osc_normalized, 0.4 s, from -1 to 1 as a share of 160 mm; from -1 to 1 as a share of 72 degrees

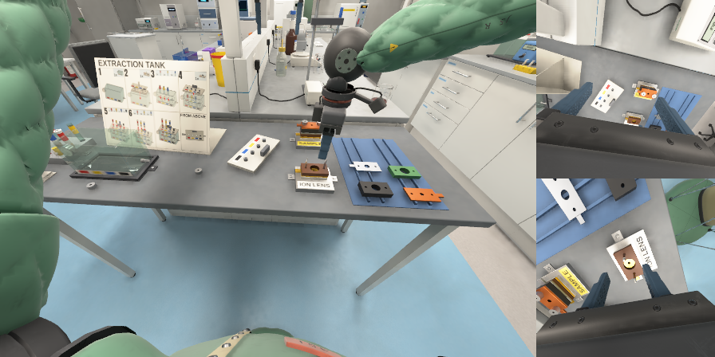R 564 -118 112, 0 0 -100, -97 23 0, 58. L 890 25 336, 0 0 -100, 0 -100 0, 110. Base. Camera 144 4 390, 72 5 -69, 7 -100 0

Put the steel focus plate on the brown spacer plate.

[0.085, -0.277, 0.018, 0.000, -0.001, -0.601, -0.05, 0.005, -0.004, -0.004, 0.000, 0.000, 0.000, -1.00, 0.000, 0.000, 0.000]
